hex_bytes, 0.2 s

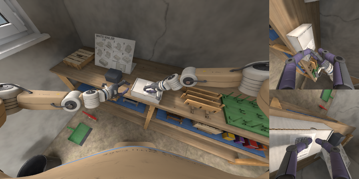R 89 530 399, -51 78 36, -83 -55 1, 7, tips 0 -13 147, 0 11 146. L -44 447 368, 65 41 64, 24 -91 34, 20, tips 0 18 146, 0 -18 146. Base. Head 0 52. Camera 620, 0 79 61, 100 0 0

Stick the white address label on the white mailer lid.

76F82685E800800800EDB80080D7F68008008008057FE7FE800800800D7C800800800800800800800800800800800
